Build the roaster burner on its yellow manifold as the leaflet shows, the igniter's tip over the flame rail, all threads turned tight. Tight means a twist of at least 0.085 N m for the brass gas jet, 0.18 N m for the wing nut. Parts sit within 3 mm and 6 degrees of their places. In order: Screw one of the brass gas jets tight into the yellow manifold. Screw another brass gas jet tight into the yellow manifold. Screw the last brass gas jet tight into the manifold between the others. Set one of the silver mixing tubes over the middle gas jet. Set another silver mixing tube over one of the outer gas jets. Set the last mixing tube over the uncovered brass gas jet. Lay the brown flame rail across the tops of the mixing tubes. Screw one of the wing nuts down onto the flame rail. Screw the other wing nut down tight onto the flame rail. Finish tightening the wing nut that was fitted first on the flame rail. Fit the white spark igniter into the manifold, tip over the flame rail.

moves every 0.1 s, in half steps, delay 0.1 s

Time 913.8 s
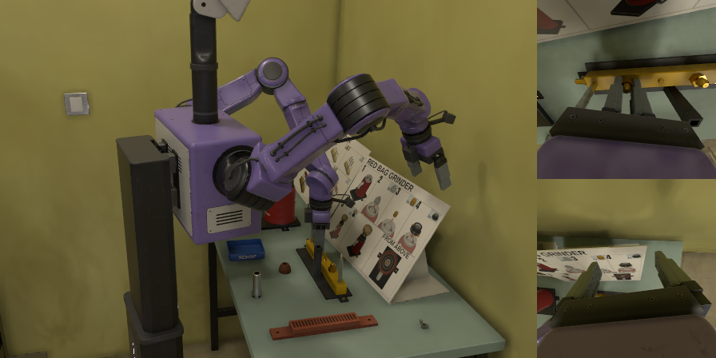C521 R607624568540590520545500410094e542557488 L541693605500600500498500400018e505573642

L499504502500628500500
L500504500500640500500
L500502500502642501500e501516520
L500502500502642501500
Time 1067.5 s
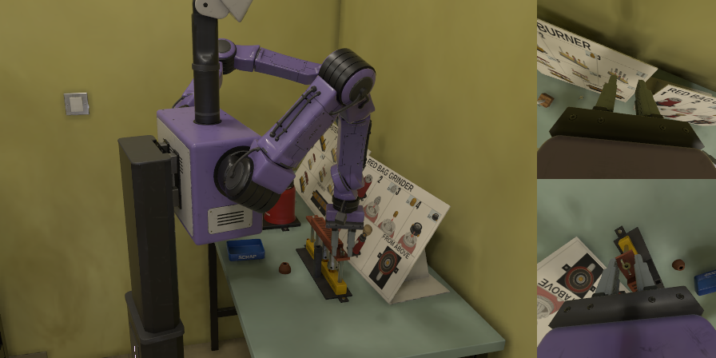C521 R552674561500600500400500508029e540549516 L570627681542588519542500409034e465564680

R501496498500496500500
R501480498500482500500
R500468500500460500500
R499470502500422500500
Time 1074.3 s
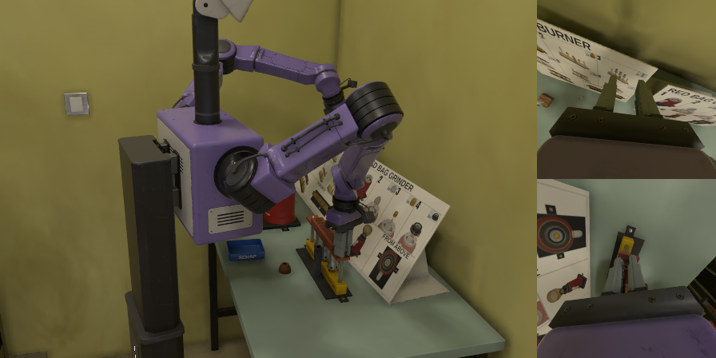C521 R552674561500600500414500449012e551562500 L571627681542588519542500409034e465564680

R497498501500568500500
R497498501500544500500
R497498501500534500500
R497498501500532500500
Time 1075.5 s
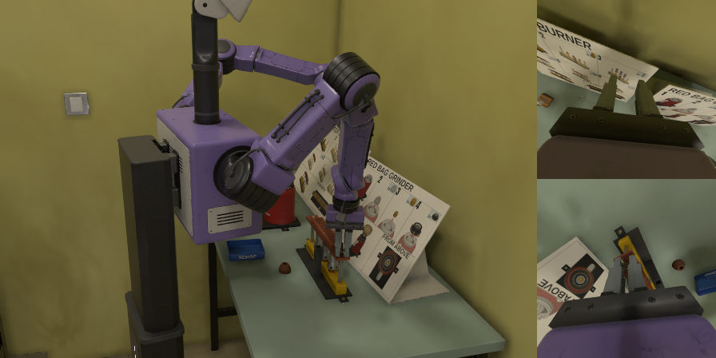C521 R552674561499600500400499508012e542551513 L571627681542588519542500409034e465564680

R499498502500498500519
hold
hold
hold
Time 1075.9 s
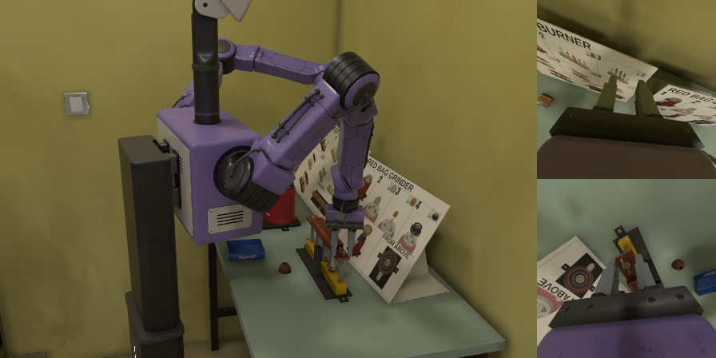C521 R552674562500600500400500507031e542551514 L570627681542588519542500409034e465564680

hold
R499488497500490500500
R498472499500474500500
R500466500501442498500e492494466
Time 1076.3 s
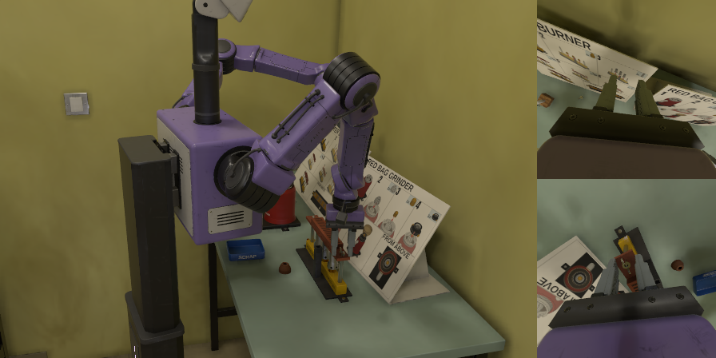C521 R552672561500600500400500502031e541550512 L571627681542588519542500409034e465564680

R500478500500410500500e504504466
R500492500500386500500e513514470
R500500500500378500500e521520473
R500500500500376500500
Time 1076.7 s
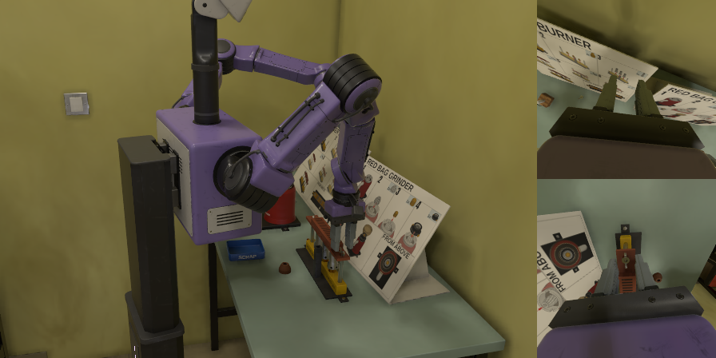C521 R552670561500600500415500447031e543552506 L570627681542588519542500409034e465564680

R500500500500374500500
R498500499500374500500
R500500500500374500500e512516482
R500500500500374500500
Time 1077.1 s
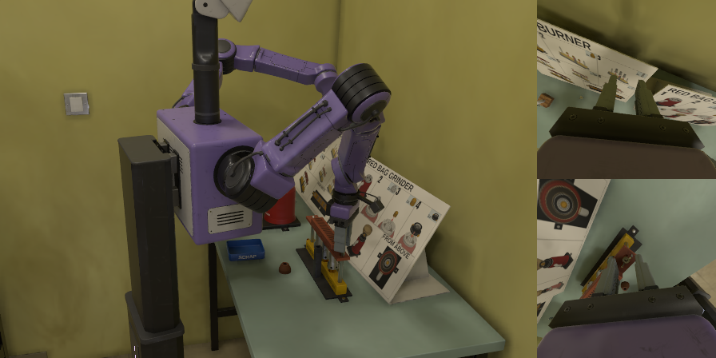C521 R552670561500600500473500404031e546555502 L571627681542588519542500409034e465564680

R500500500500374500500
R500500500502374501500
R500500500502376501500e509512487
R500514500502394501500
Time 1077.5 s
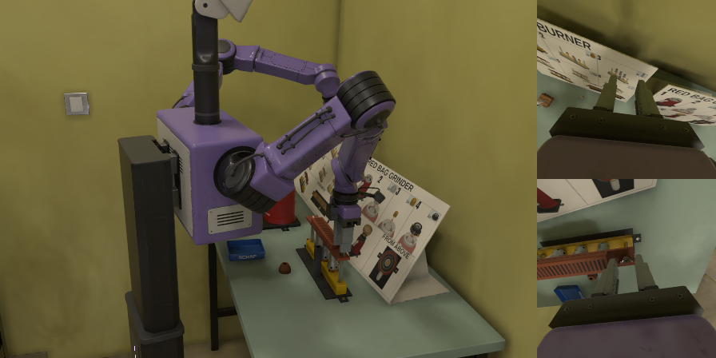C521 R552670561499600500545500411031e548558499 L571627681542588519542500409034e465564680

R500530500501418498500
R500534500500450500500
R500522500
R500508500500492500500
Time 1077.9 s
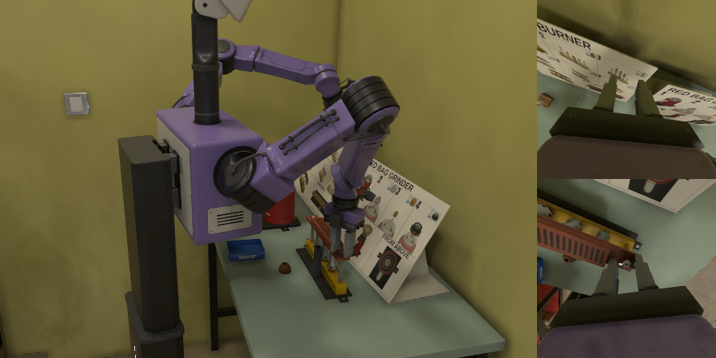C521 R552674561500600500575500434031e550560501 L571627681542588519542500409034e465564680

hold
hold
R500500500500500500469
R500500500
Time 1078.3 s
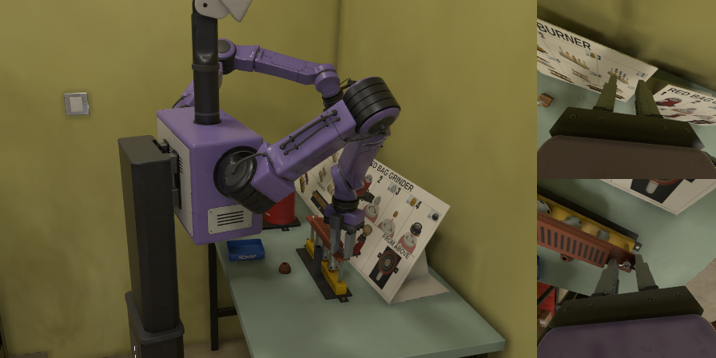C521 R552674561500600500576500435027e550561501 L571627681542588519542500409034e465564680

hold
hold
R501500503501502498500
R501500503501534498500
R501500503500578500500
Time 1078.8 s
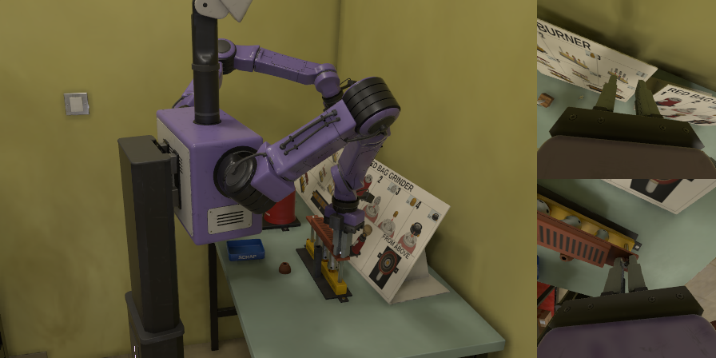C521 R551674561500600500575500434012e550560502 L571627681542588519542500409034e465564680

R502500501500618500500e493490510
R502500501500636500500
R502500501500640500500
R503500499500642500500e489484517
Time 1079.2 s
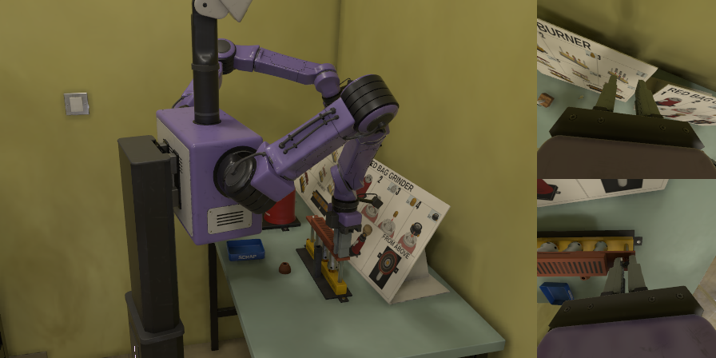C521 R551674561500600500520500402012e549559503 L570627681543588519542500409034e465564680

R503500499500640500500
R503500499498642499500
R501500498497642501500
R502500497497640501500e483482525
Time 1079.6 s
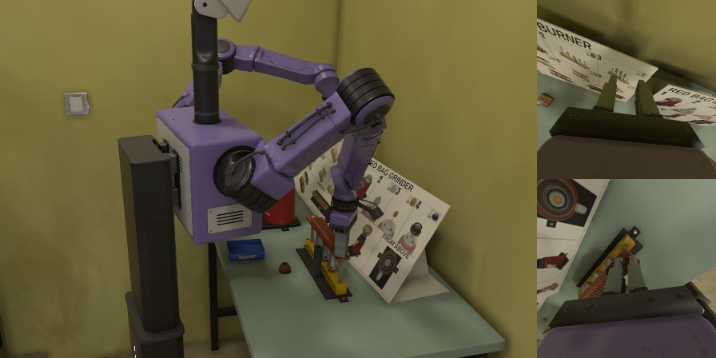C521 R551674562500600501442501419012e547556506 L570627681543588519542500409034e465564680

R502498497497608501500
R501498496498562499500
R501498496498524499500
hold
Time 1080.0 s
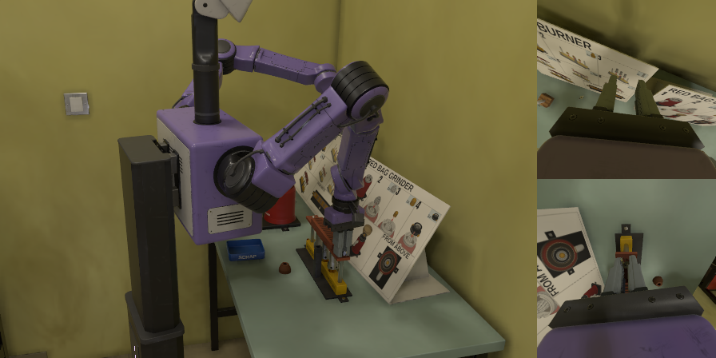C521 R552675562500600501407500464012e545554509 L570627681542588519542500409034e465564680

hold
R501498496499500502518
hold
hold
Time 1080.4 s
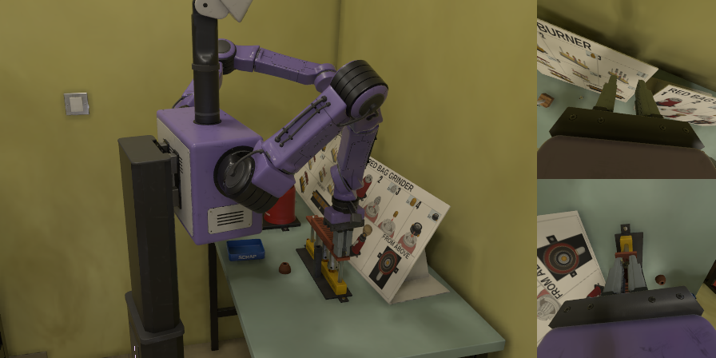C521 R552674562500600501406500465029e546554508 L571627681542588519542500409034e465564680

hold
R500500500498498499500
R499488502498488499500
R499472502500472500500
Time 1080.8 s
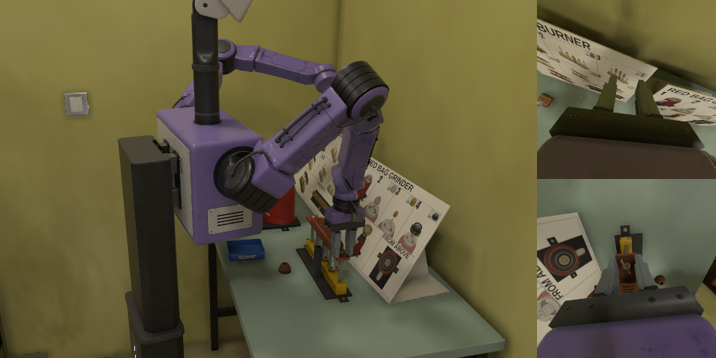C521 R552674561499600500406500465030e545554508 L571627681542588519542500409034e465564680

R498468499500444500500
R499478497502416501500
R499492497500394500500
R500500500500386500500
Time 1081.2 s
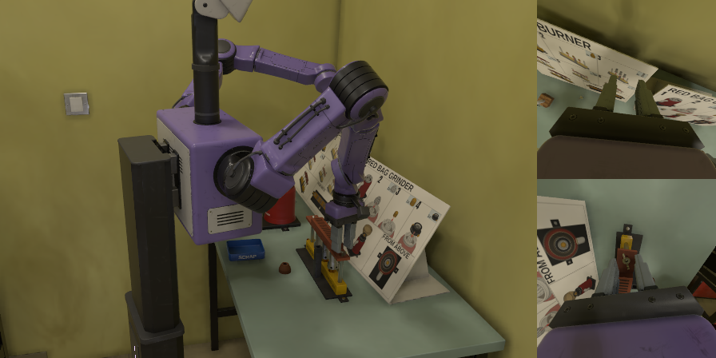C521 R552670561500600500424500435030e545555503 L570627681543588519542500409034e465564680

R501500503500384500500e510512490
R499500502500384500500
R500500500500384500500
R498500499501384498500
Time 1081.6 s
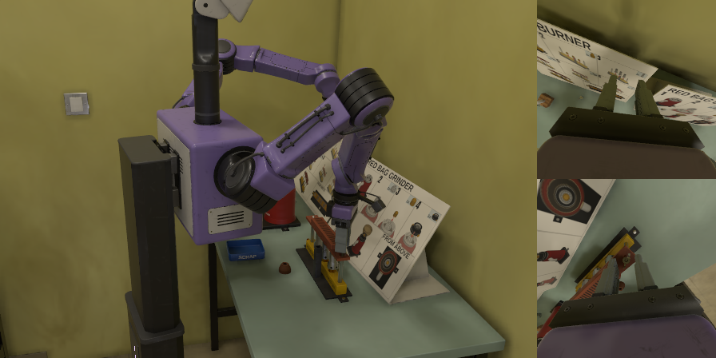C521 R552670561500600500482500402030e547557501 L571627681542588519542500409034e465564680

R501498498502406501500
R500494500502436501500
R500490500500460500500
R500488500500470500500
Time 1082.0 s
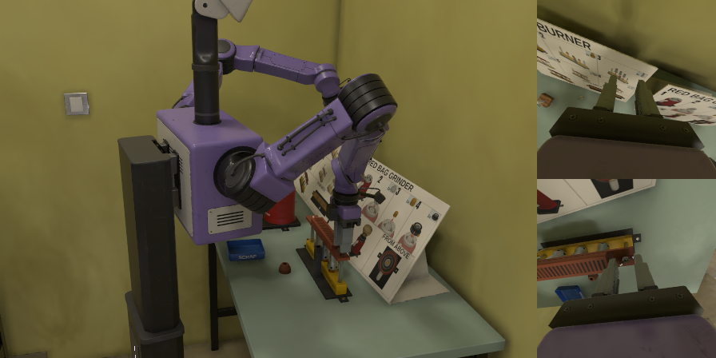C521 R552669561499600500533501406030e548559498 L571627681542588519542500409034e465564680

R500486500500470500500
R500488500500472500500
R500490500500476500500e494494498
R500492500500480500500
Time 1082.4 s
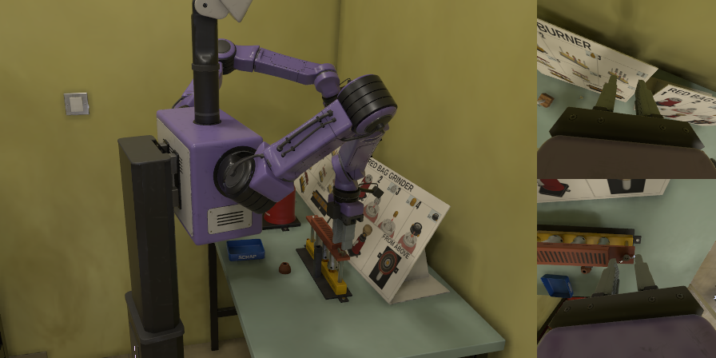C521 R552667561500600500547500412030e548559497 L571627681542588519542500409034e465564680

R500494500
R498496499500494500500
hold
hold
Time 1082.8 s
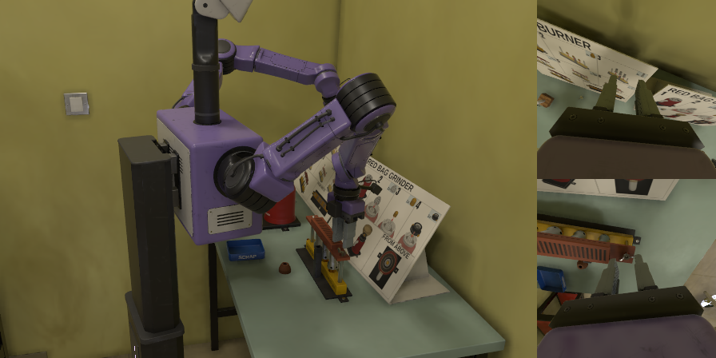C521 R552666561500600500555500417030e547558497 L571627681542588519542500409034e465564680

R500500500
L500500500500500500503
R514496493503502495500 L490514510503504502500
R537492481506508487500 L477534523509512504500
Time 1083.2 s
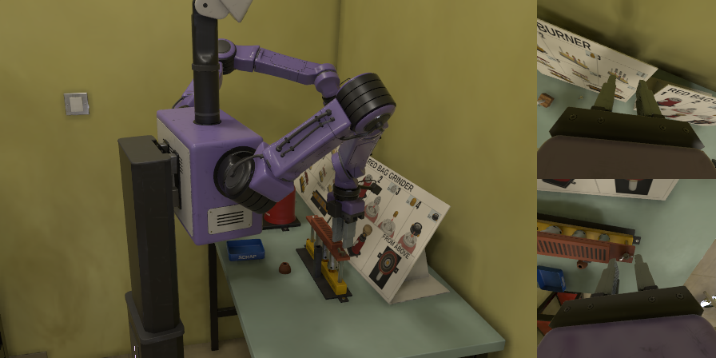C521 R552666561500600500555500416030e547558496 L570628681542588519541500409037e465565680

R564488466510514478500 L460558538516520508500
R586486455515518471500 L447574549519528511500
R602488446515520467500 L440586556522532515500
R610494437515522467500 L437592561520534516500
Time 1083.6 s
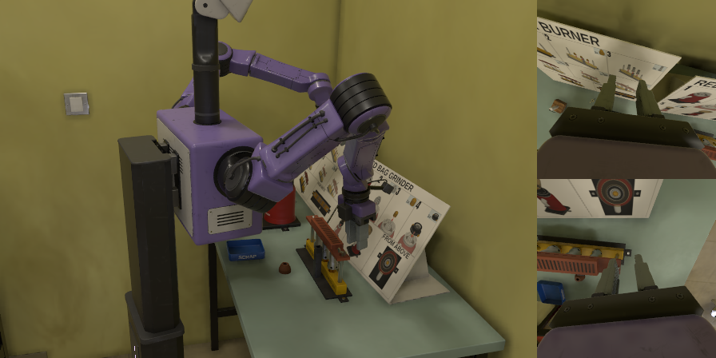C521 R565664554515599507547500412030e542557487 L563639689541589523527512405037e460568684

R615506433513524470500 L436594563518534520500
R618514430511526473500e491510470 L436594563515536520500
R616522429507526478500 L435594560513536523500
R616522429503526481500 L436594558510536524500
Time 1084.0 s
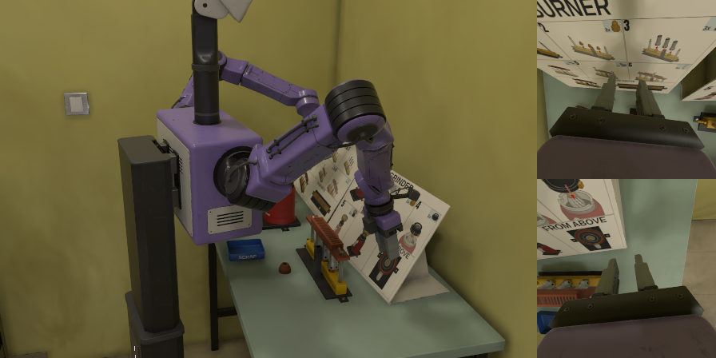C521 R584666543531594511534500406030e540558480 L552655699535591524505523403037e455574689

R614524428503526485500 L434592554505536525500
R614522428502526487500 L436590548501534527500
R614522425501524491500 L435586538494532530500
R613522427501524491500 L438582528491530530500
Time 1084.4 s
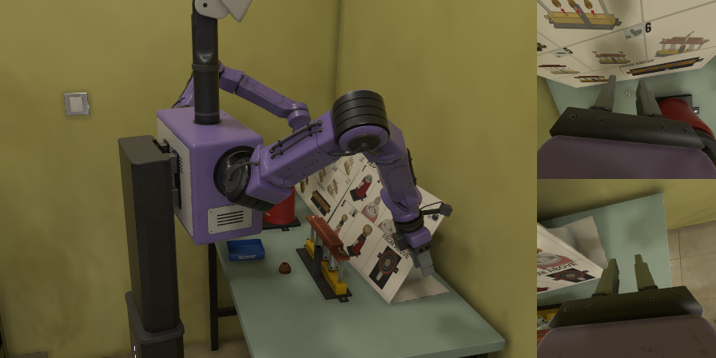C521 R603670531539592507520499402030e543564478 L541670708525595519481524405037e453580692

R605522431502522494500 L440576520487530530500
R592520439503520492500 L442574514484528530500
R574514451502516494500 L449568511484526528500
R556510463501514496500 L457564507483522525500
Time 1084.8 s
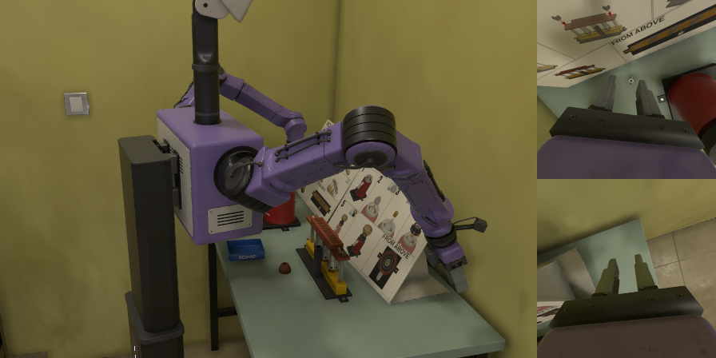C521 R619673520543590504508500400030e547570476 L531683711510599508462511408037e455585693

R536506479 L469556503487516520500
R520502489499504497500 L480550501490512515500
L491534499494508508500
hold
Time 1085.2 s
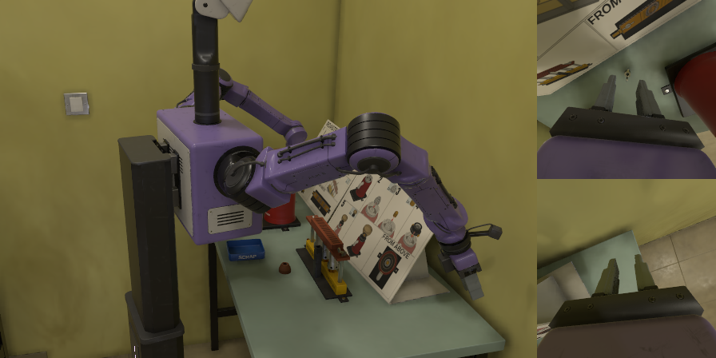C521 R624674517544590502504500400030e548572477 L527692711500600500454500411037e460590693

L498504499
hold
hold
hold
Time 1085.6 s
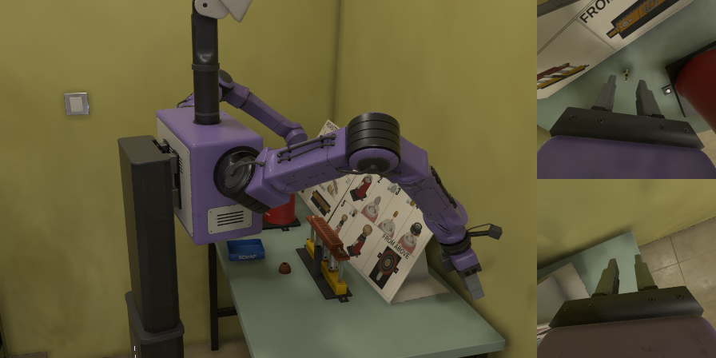C521 R624674517545589502504500400030e548571477 L527693711500600500453500412037e460590693

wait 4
L500502500500498500500
L500510500500492500500
L500520500500486500500
L500532500500482500500
L501540498500484500500
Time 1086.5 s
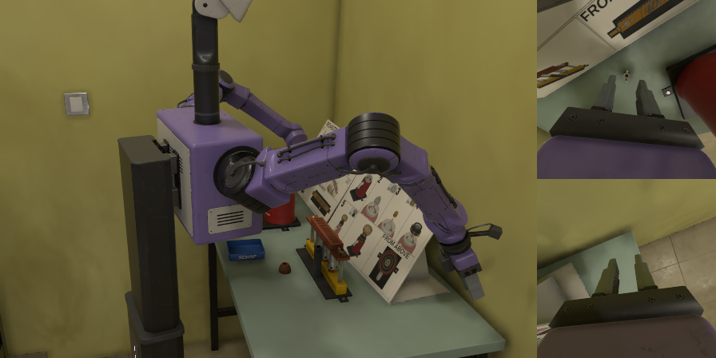C521 R624674517545589502504500400030e548571477 L527694711500600500456500410037e461591694

L501542498
L501538498
L499530502
L499522502500500500500
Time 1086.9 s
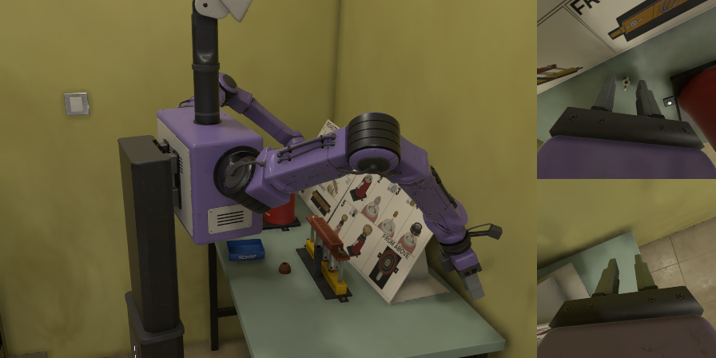C521 R624674517545589502504500400030e548571477 L527702711500600500463500407037e464595693

hold
hold
hold
L500500500500500500463
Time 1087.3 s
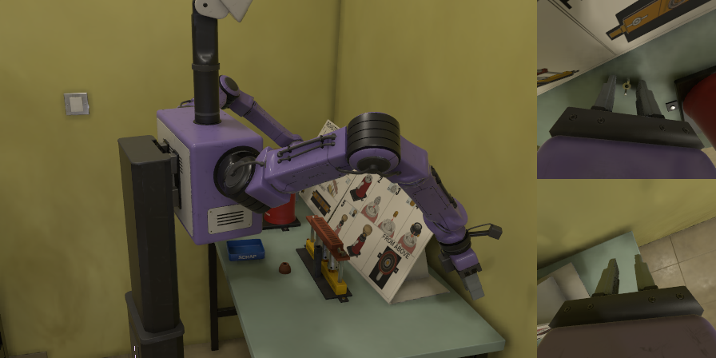C521 R624674517545589502504500400030e548571477 L527704711500600500463500407037e465596693

hold
hold
hold
L501496498
L502478497501498498500
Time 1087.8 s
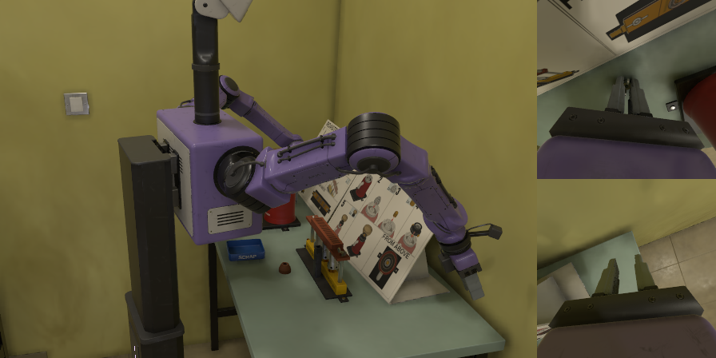C521 R624674517545589502504500400030e548571477 L527704711500600500463500407013e465596693

L506456495
L525430485502492494500
R498500499 L545416470501488491500
L570412451502482487500e510450485
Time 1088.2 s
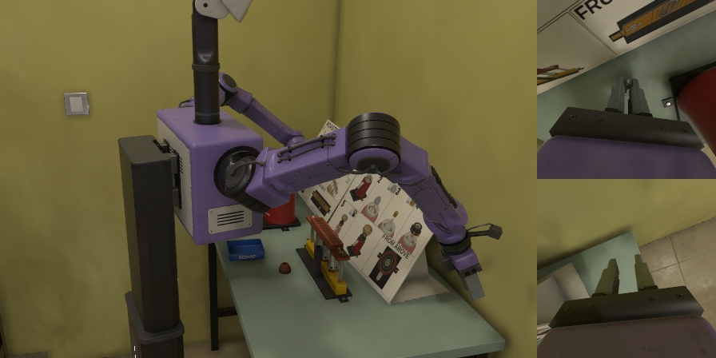C521 R624674517545589502504500400030e548571477 L529696710502600501465501406013e462591693

L584418436503482485500e525454481
L590428421504480483500
L588436410505480482500
L577442397507478478500
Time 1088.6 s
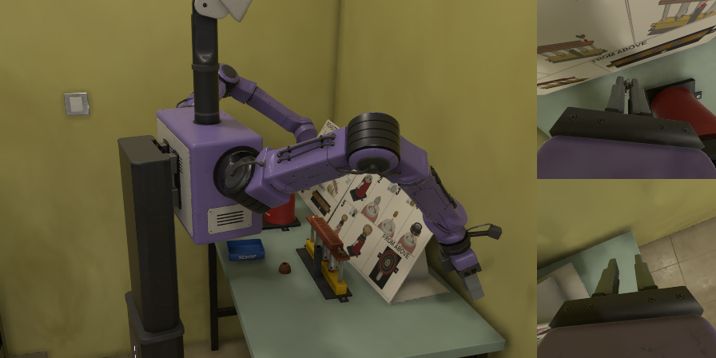C521 R624674517545590502504500400030e548571477 L543683699510599503476506403013e467583690

L564448388510478478500
L546454379509478477500
L532460374507478478500
L512466368501478481500
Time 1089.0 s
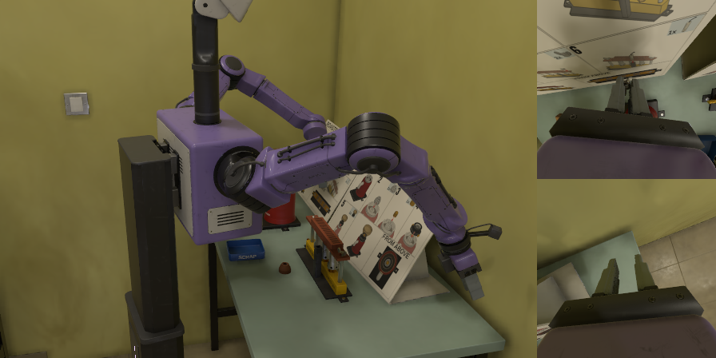C521 R624674517545589502504500400030e548571477 L553675683521597510488513402013e470577686

L496472367496478485500
L478476364491478489500
L466478365486478495500
L456482366483476503500e517472471
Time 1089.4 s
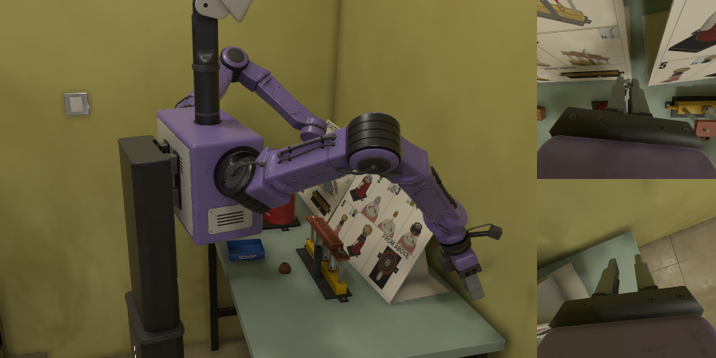C521 R624674517545590502504500400030e548571477 L553669657529595513504512401013e474569679

L452482368479476513500
L450484367480474523500
L451484370483474529500
L457488386485476533500
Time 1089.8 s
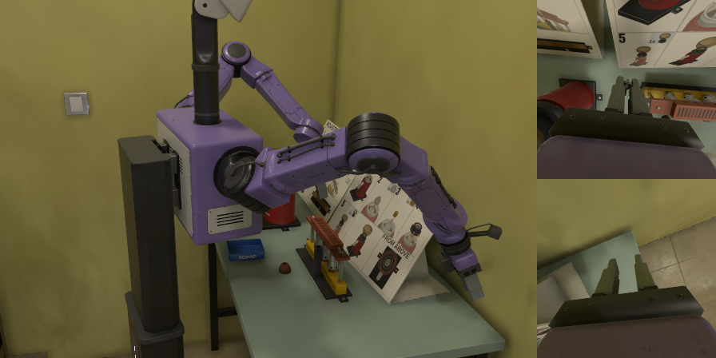C521 R624674517545589502504500400030e548571477 L544666635521598506518502402013e479565674

L464494408486480531500
L474500439489486527500
L481506463492490519500
L491506484497494512500
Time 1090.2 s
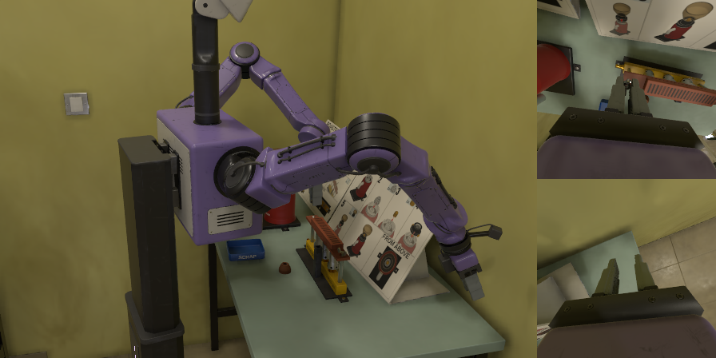C521 R624674517545590502504500400030e548571477 L538665620504600501528500404013e486566669

hold
hold
hold
hold
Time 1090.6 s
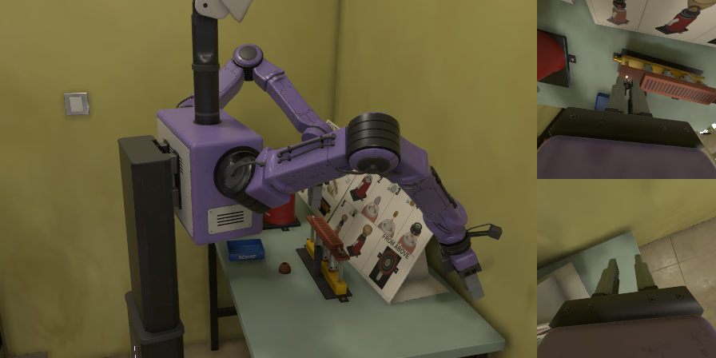C521 R624674517545589502504500400030e548571477 L538666619500600500530500405013e487567669

L500500500
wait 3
L498510499
L498520499498500499500
L497530501
L499532502
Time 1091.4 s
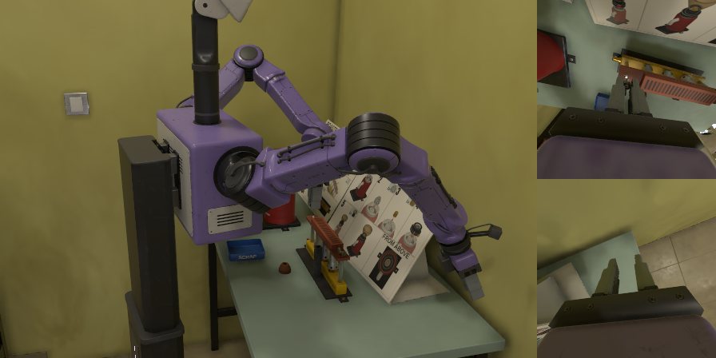C521 R624674517545589502504500400030e548571477 L537667618500600500530500405013e488568669

L499528502
L500524500
L500518500
L500512500
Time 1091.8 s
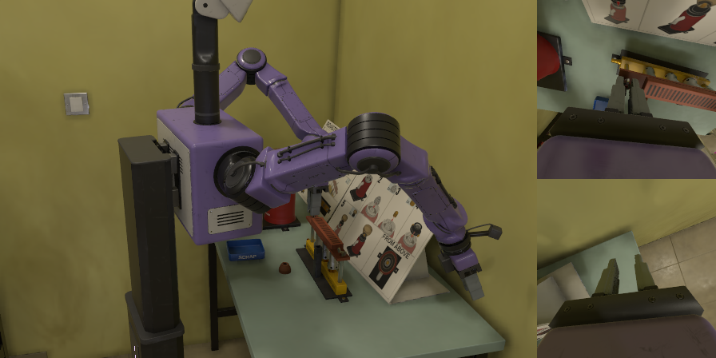C521 R624674517545589502504500400030e548571477 L537672619500600500530500405013e489570669

L500506500
hold
hold
L500502500500542500500
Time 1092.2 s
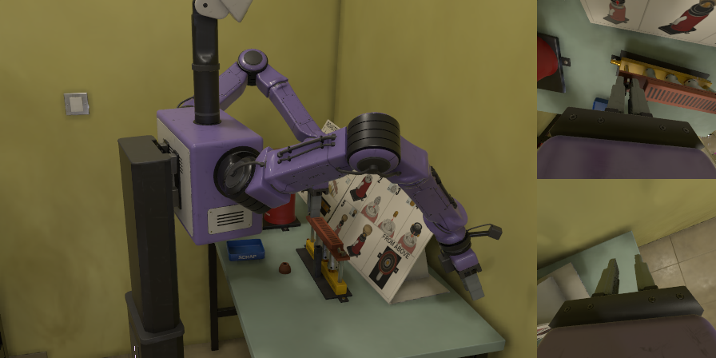C521 R624674517545589502504500400030e548571477 L538673619500600500530500405013e490571669

L500502500500586500500
L500502500500622500500e502502501
L500502500500630500500
L500502500500632500500
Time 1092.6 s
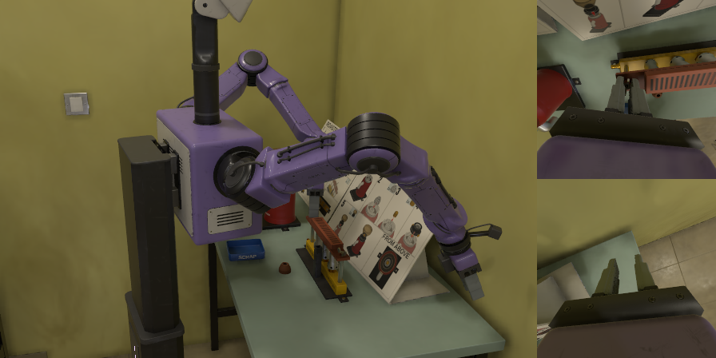C521 R624674517545589502504500400030e548571477 L538673619500600500474500403013e490571669

L500502500500632500500
L500502500501632498500
L500502500501632498500
L500502500501632498500
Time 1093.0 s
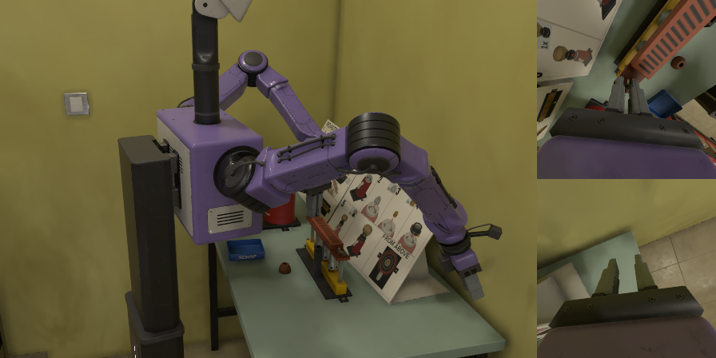C521 R624674517545589502504500400030e548571477 L538673619500600500414500449013e490572670

L500502500500634500500
L500502500500634500500e501500498
L500502500500634500500
L498502499500632500500
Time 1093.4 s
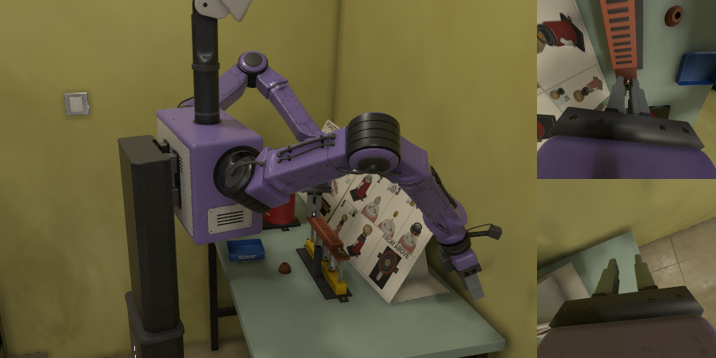C521 R624674517545589502504500400030e548571477 L538673619500600500403500524013e490572670

L498502499500632500500
L498502499500632500500
L498502499500632500500
L498502499500632500500
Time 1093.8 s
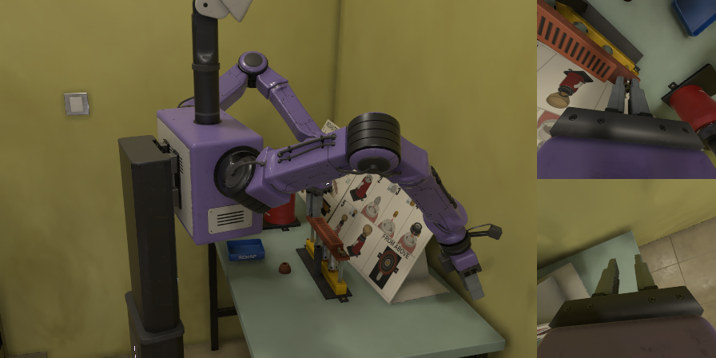C521 R624674517545590502504500400030e548571477 L538673619500600500447500585013e490573671

L498502499500634500500
L498500499500634500500e501500498
L498500499500626500500
L498500499500590500500
